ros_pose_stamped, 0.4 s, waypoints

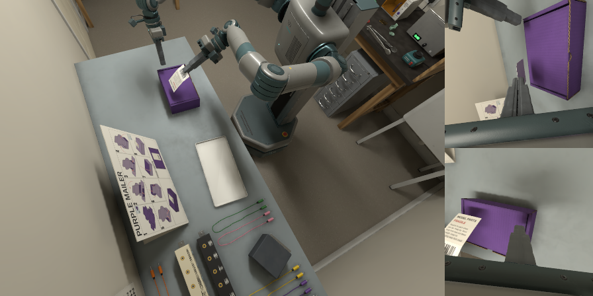R 754 -134 130, -1 34 -94, 3 -94 -34, 0. L 672 4 197, 82 5 -58, -57 -3 -82, 0. Base. Camera 839 679 960, -23 -32 -92, -93 35 11
right_pose: {position: {x: 0.7541, y: -0.1343, z: 0.1300}, orientation: {x: -0.984, y: -0.015, z: 0.002, w: 0.175}}
right_gripper: {position: 0.0000}
left_pose: {position: {x: 0.6720, y: 0.0040, z: 0.1970}, orientation: {x: -0.644, y: 0.610, z: -0.314, w: 0.337}}
left_gripper: {position: 0.0000}
base: {forward: 0.0000, left: 0.0000, turn_left: 0.000}

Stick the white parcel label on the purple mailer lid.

right_pose: {position: {x: 0.7541, y: -0.1337, z: 0.1300}, orientation: {x: -0.985, y: -0.019, z: 0.002, w: 0.174}}
left_pose: {position: {x: 0.6814, y: -0.0317, z: 0.1864}, orientation: {x: -0.640, y: 0.614, z: -0.319, w: 0.333}}
base: {forward: 0.0006, left: 0.0000, turn_left: 0.000}
